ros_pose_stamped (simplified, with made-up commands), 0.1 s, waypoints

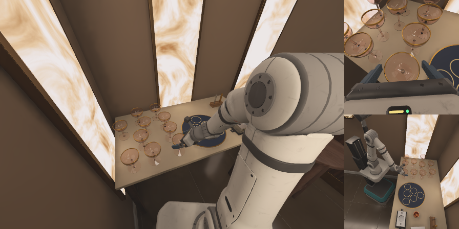R 443 129 113, 34 56 -76, 85 -52 -1, 110. Base. Head 3 40. Camera 9 154 662, 77 3 -64, 4 -100 0
pose: {position: {x: 0.4432, y: 0.1294, z: 0.1126}, orientation: {x: -0.819, y: -0.456, z: -0.302, w: 0.174}}
gripper: {position: 0.1100}
base: {forward: 0.0000, left: 0.0000, turn_left: 0.000}
head: {pan: 0.044, tilt: 0.694}

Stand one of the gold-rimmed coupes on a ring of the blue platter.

pose: {position: {x: 0.4432, y: 0.1293, z: 0.1125}, orientation: {x: -0.821, y: -0.451, z: -0.306, w: 0.169}}
gripper: {position: 0.0840}
base: {forward: -0.0003, left: 0.0000, turn_left: 0.000}
head: {pan: 0.043, tilt: 0.690}
